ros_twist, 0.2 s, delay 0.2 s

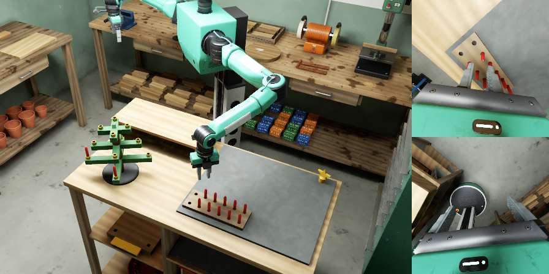R 461 -278 368, 0 0 -100, 0 -100 0, 110. L 373 733 157, 1 -1 -100, -99 14 -1, 28. Base. Camera 881 1820 1319, -33 -71 -62, -91 41 2

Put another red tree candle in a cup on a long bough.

right_twist: {linear: {x: 0.002, y: 0.000, z: -0.001}, angular: {x: 0.00, y: 0.00, z: 0.00}}
right_gripper: {position: 0.110}
left_twist: {linear: {x: 0.000, y: 0.004, z: -0.101}, angular: {x: 0.00, y: 0.00, z: 0.00}}
left_gripper: {position: 0.028}
cmd_vel: {linear: {x: 0.000, y: 0.000}, angular: {z: 0.00}}
